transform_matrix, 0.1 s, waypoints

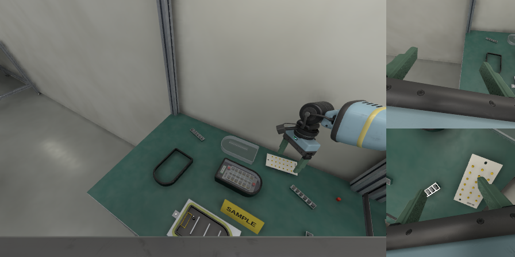R 468 -369 107, -21 11 -97, 97 15 -20, 90. L 403 447 496, 79 -29 -55, -48 -84 -24, 110. Base. Head 0 46. Camera 113 0 649, 70 0 -72, 0 -100 0
right matrix: -0.129 0.969 -0.213 0.468 0.982 0.154 0.105 -0.369 0.135 -0.196 -0.971 0.107; gripper: 0.090
left matrix: 0.388 -0.482 0.785 0.403 -0.452 -0.842 -0.294 0.447 0.803 -0.241 -0.545 0.496; gripper: 0.110
base: 0.000 0.000 0.000
head: 0.001 0.802

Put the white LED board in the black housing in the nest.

right matrix: 0.312 0.950 -0.019 0.515 0.950 -0.312 0.019 -0.398 0.012 -0.024 -1.000 0.085; gripper: 0.087
left matrix: 0.391 -0.481 0.784 0.403 -0.451 -0.843 -0.292 0.447 0.802 -0.240 -0.547 0.496
head: 0.010 0.801
